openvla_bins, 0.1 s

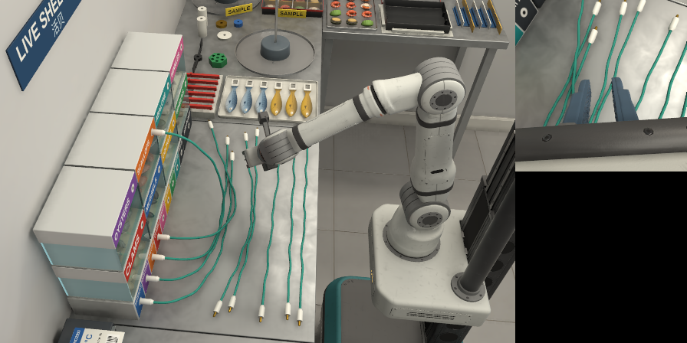R -4 -41 1462, -27 8 96, 91 -30 28, 24. Base. Camera 1181, 1 -68 -73

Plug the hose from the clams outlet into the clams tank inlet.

120 119 142 128 130 131 55 128 128 128
